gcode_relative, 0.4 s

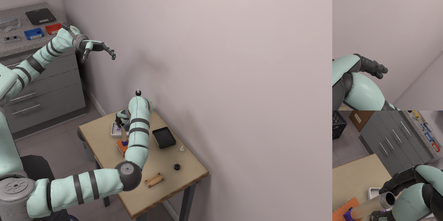R 516 6 984, 1 -1 -100, -25 97 -1, 25, tips 13 21 104, 20 58 106, 6 58 105. L 470 74 1316, -31 -95 -5, -95 31 -3, 81, tips 13 10 103, 18 -89 104, 3 -89 105. Base. Camera 173 -765 1905, 42 58 -70, 84 -55 5

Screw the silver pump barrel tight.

T1 G91 G1 X0.4 Y2.4 Z1.4 A0.5 B0.0 C32.0 S24.5
T2 G91 G1 X-0.1 Y1.5 Z0.0
